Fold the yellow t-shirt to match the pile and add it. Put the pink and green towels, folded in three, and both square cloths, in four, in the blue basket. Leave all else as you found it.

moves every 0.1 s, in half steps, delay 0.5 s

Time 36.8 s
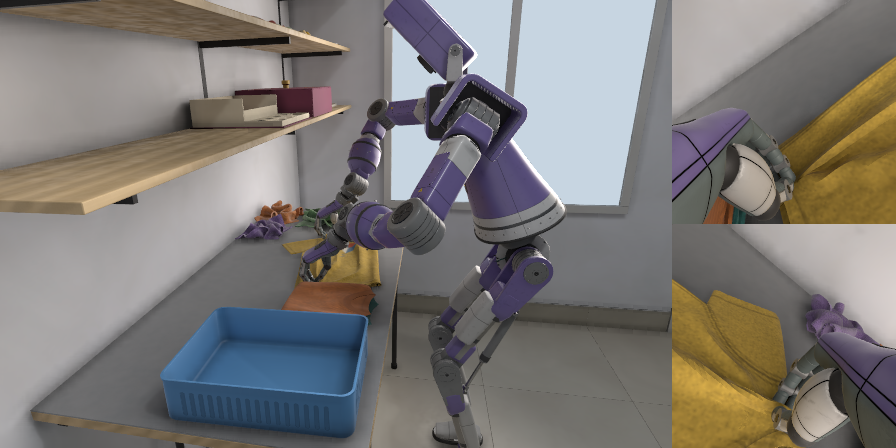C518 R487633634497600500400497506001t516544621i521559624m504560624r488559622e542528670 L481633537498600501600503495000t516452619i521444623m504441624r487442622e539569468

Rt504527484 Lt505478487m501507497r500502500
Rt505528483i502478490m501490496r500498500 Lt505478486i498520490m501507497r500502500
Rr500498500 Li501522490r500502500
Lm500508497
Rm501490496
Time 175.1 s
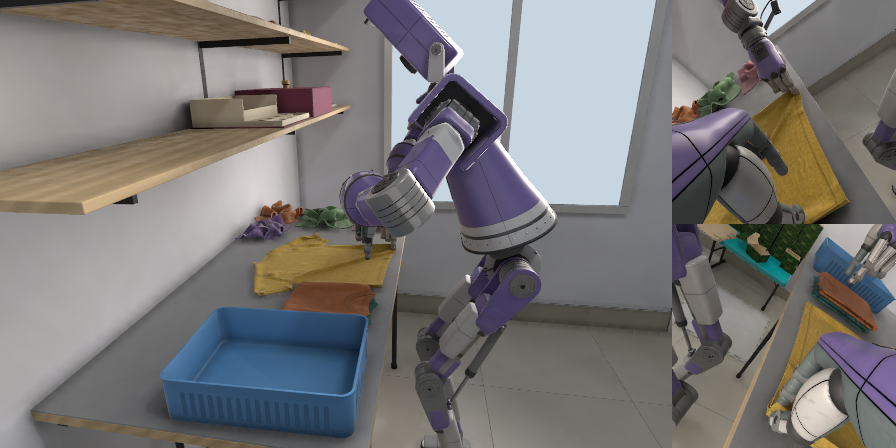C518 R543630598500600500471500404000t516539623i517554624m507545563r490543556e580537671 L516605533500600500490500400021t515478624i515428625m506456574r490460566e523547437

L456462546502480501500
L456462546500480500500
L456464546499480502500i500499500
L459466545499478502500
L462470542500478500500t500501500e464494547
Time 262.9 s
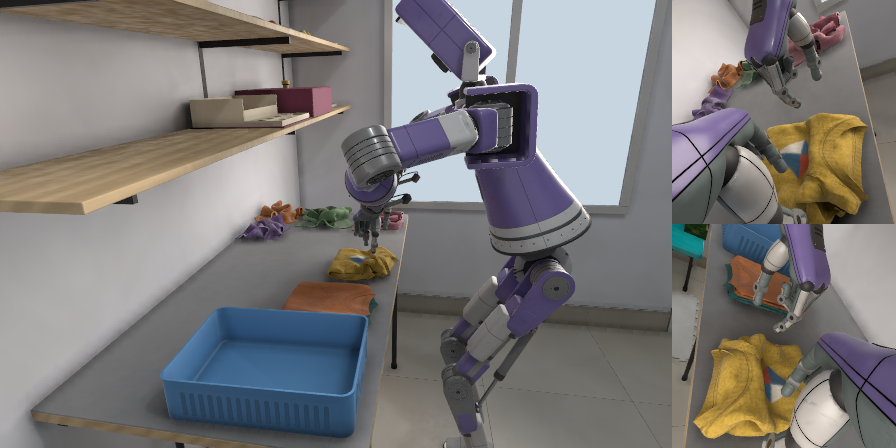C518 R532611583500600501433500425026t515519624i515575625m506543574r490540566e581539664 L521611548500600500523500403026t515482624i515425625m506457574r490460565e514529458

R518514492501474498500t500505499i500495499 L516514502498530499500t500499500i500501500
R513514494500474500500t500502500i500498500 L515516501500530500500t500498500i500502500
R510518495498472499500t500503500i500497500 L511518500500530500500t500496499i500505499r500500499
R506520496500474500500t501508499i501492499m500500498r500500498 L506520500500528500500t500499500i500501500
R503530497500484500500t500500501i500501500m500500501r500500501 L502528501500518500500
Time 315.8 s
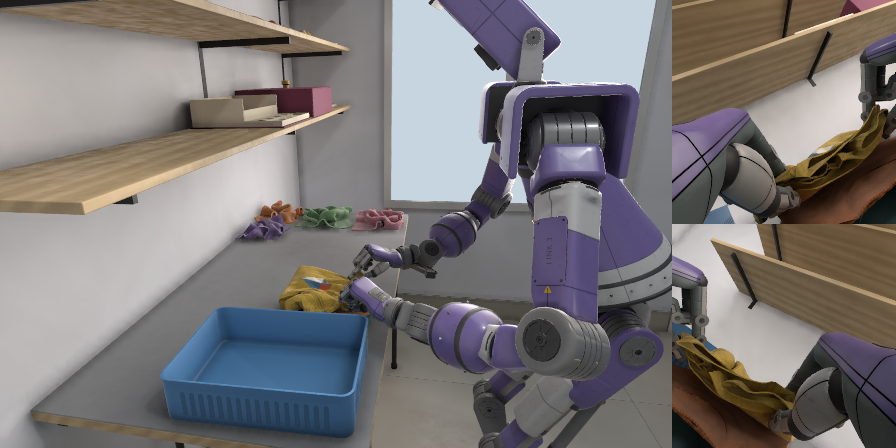C518 R507619514422559479443419485000t515537625i516555626m506545563r490544555e614584570 L501620480437559551546581463000t515463625i517446626m506455563r490457556e577586386

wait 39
R504500499 L503502499
R506502500 L506502500
R507504498 L509504499
R507504498 L507502498
R507502498501498498500 L507504498498500499500
R506502500 L506502500
R504500501t501519493i503482493m500500502r500499503 Lt501481493i502518493m500501502r500501502
R500498500t501510497i502491497m500498507r500499505 L500496500t500490497i500508497m500501506r500502506
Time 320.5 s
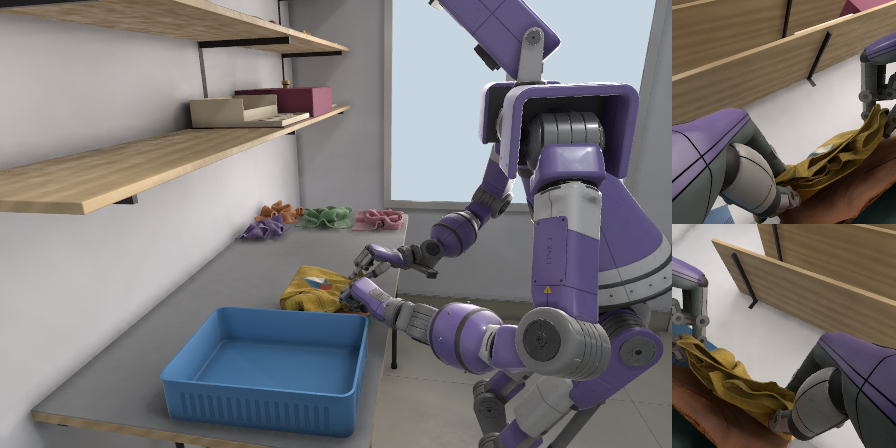C518 R508620514422559479443419485000t515537625i516555626m506545563r490544555e615584570 L501620480437559551546581463000t515463625i517446626m506455563r490457556e577586385

R498496499t500497499i500504499m500499507r500497508 L499496502t500502499i499495499m500503509r500501507
R499494497t500502499i500499499m500500506r500499506 L499496502t500497499i500500499m500501508r500500507
R498494499t500496499i500504498m500500506r500499505 L499494502t501502499i500495499m500500506r500501505
R498496499t500499499i500502498m500499503r500499503 L499494502t500500499i500498499m500499502
R498496499t500493499i499508498m500500502 L497496501t500507499i499492498m500499501
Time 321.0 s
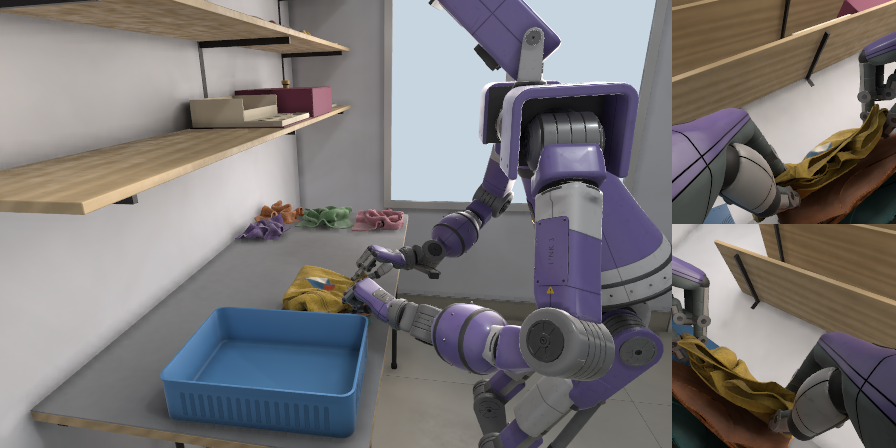C518 R510620514422559478443419484000t515537625i516555627m506545564r490543557e615584571 L503620480437559551546581463000t515464625i516446626m506456564r490458557e578586385

R498494499t500496500i499505500m500500501 L500496500t500504499i499496499
R507496498t500493500i499507501 L507496498t500507500i499493500
R515498499t500495500 L515498495i500496501
R522498499t500493500i500506500 L520498492t500507501i500493501
R526498499t500497500i500503500 L522498491t500504501i500497501
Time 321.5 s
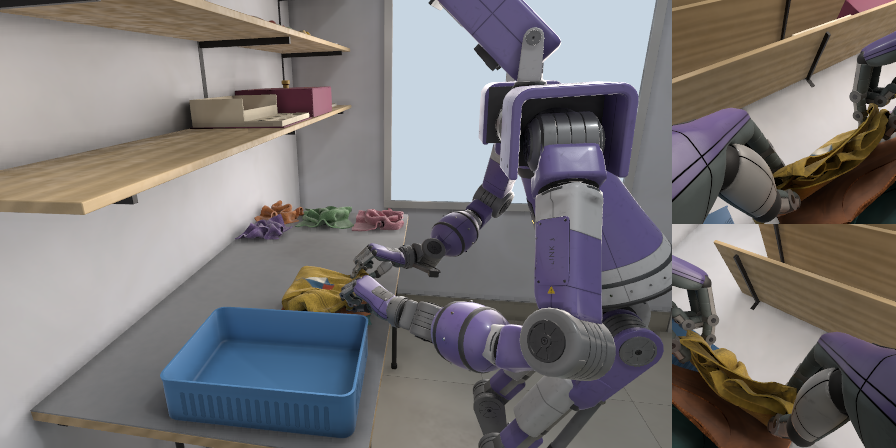C518 R509619513422559479443419484001t515534624i516559624m506543574r490540566e616584570 L503619480437559551546581463002t515465624i516440625m506457574r490460566e578586385

R526496499t500495500i500505500 L524496492t500505500i500495500
R528496499 L527496490t500502500i500498500
R532494499i500504500 L530494487t500503500i499497500
R537492498t500497500 L533492486
R537488498 L535490485t501503500i500498500
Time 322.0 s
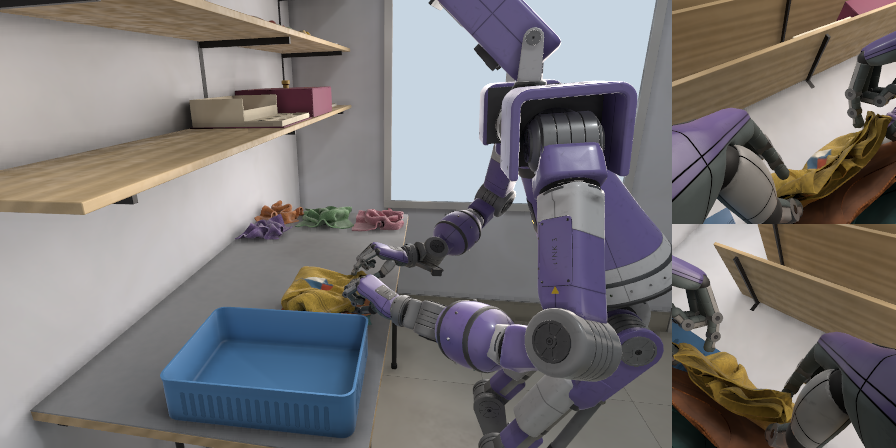C518 R513618513422559479443419484015t515525624i515568625m506543574r490540566e618583572 L506618479437559550546581463016t515474624i515431625m506456574r490460566e580585383

R538488501i499501500 L536488488t500502500
R534488499 L532486488i500498500
R528490499 L525488490t500501500i500499500
R515494499i500501500 L515494495
hold
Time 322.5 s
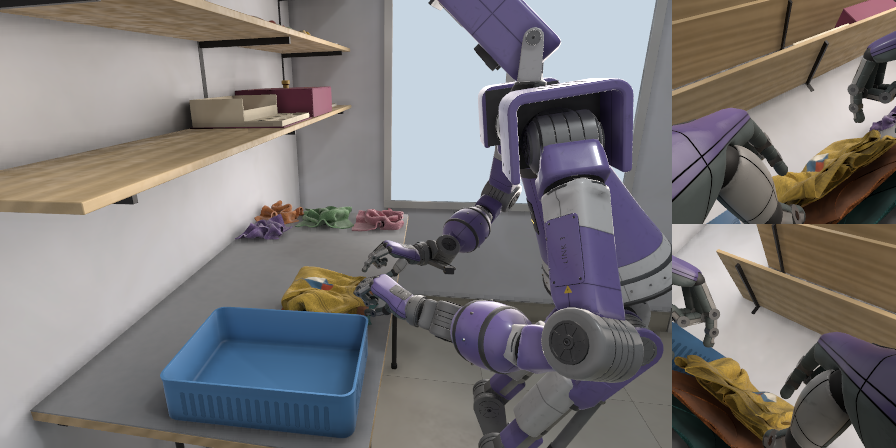C518 R521616513422559479443419484022t515521624i515573625m506543574r490540566e624579574 L514616476437559550546581463022t515479625i515428625m506456574r490460566e585582378

R500500500
hold
R500498500 L498498499
R498488506501500492500 L495488496496500494500
R494474511503498486500 L491474495491502488500
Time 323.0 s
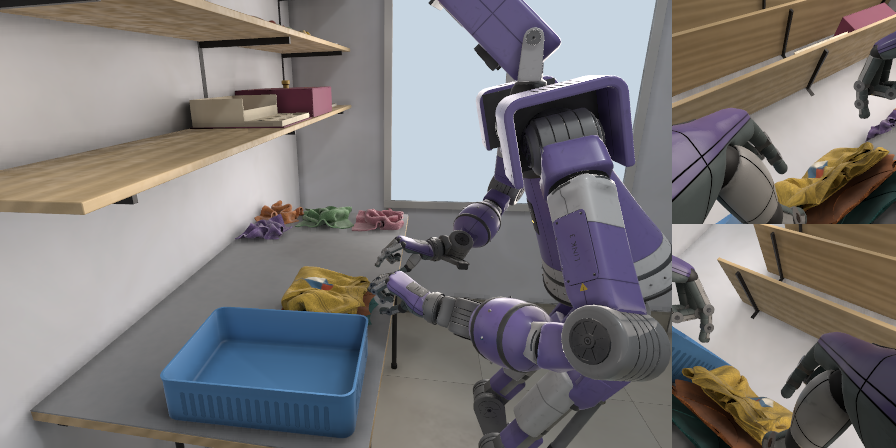C518 R528614513422559479443419484024t515520624i515574625m506543574r490540566e628576576 L520614474437559550546581463024t515480625i515426625m506456574r490460566e588579375

R493464513506496483500 L489464494488506485500
R493460513506496483500 L487458493488506487500
R492458512504494482500 L486456493490506488500
R489460513504494482500 L484460492488504485500
R486460514508494477500 L479462493483506481500
R482462515510494472500 L477464494480508480500
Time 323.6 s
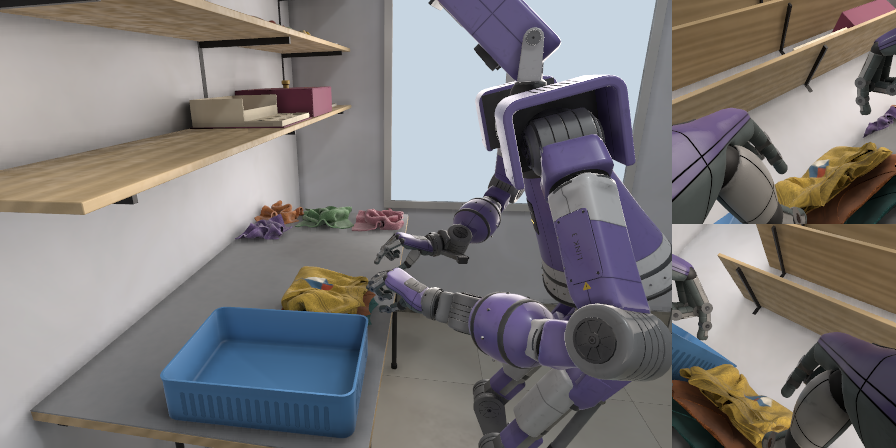C518 R527610514427565479438424482024t515520624i515575625m506543574r490540566e629573579 L519610473441565549550576459024t515481625i515426625m506456574r490460566e588577373

R477466517513494471500 L473466492478508479500
R474466520513492471500 L469466491476506477500
R471466522511492470500 L465466492476506477500
R467466520511492470500 L464466494476508477500
R466470518513492471500 L464468494476508477500
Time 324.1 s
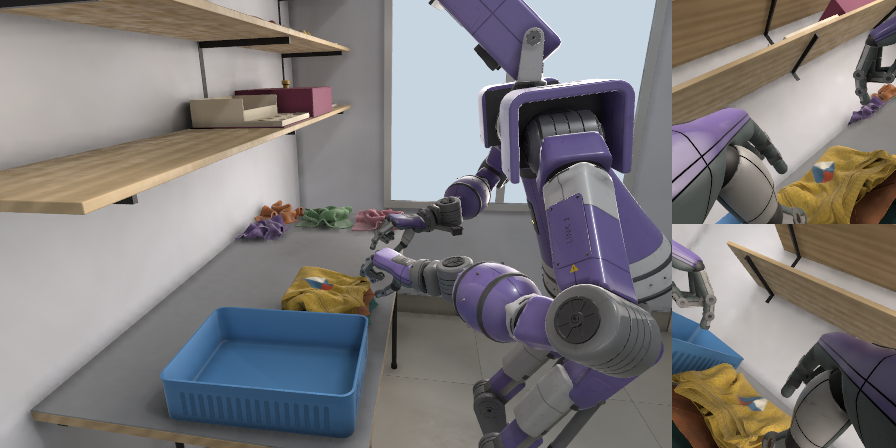C518 R525600518441578480426437474024t515520624i515575625m506543574r490540566e618560591 L515600471454578542557563447024t515481625i515426625m506456574r490460566e570564366

R466470518513492471500 L466468494476508477500
R469472516511492470500 L467472497478508477500
R471474515511492470500 L469474497478508477500
R477478511511492470500 L475478499478508477500
R480480508510492472500 L481482500478508479500
